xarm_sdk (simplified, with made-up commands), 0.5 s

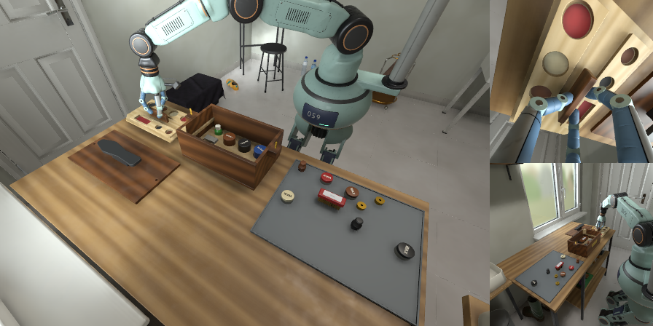R 420 -555 61, 8 -4 -100, 100 1 8, 27, tips 0 -5 145, 23 19 148, -23 19 147. Base. Camera 888 145 561, -59 -36 -72, -53 85 1
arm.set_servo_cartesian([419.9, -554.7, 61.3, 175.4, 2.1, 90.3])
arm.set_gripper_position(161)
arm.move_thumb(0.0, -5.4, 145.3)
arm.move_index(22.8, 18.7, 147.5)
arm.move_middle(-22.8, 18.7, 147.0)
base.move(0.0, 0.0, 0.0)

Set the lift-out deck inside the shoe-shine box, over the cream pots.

arm.set_servo_cartesian([419.9, -548.8, 180.3, 175.5, 2.2, 90.3])
arm.set_gripper_position(73)
arm.move_thumb(0.0, 6.9, 137.7)
arm.move_index(21.7, 11.9, 146.7)
arm.move_middle(-22.7, 13.2, 146.8)
base.move(-0.2, 0.1, 0.0)
